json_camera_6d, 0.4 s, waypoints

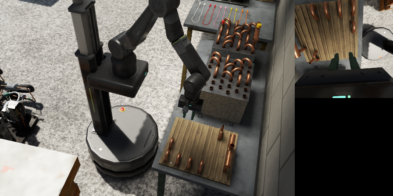R 205 90 1387, 0 68 74, -94 -25 23, 30. Base. Camera 1254, 0 -68 -73
{"arm": {"position": [0.205, 0.090, 1.387], "rotation": [-0.341, 0.694, -0.634, -0.940, -0.250, 0.232], "gripper": 0.030}, "base": [0.000, 0.000, 0.000]}

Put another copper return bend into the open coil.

{"arm": {"position": [0.127, 0.181, 1.398], "rotation": [-0.341, 0.690, -0.638, -0.940, -0.251, 0.231], "gripper": 0.030}, "base": [0.000, 0.000, 0.000]}
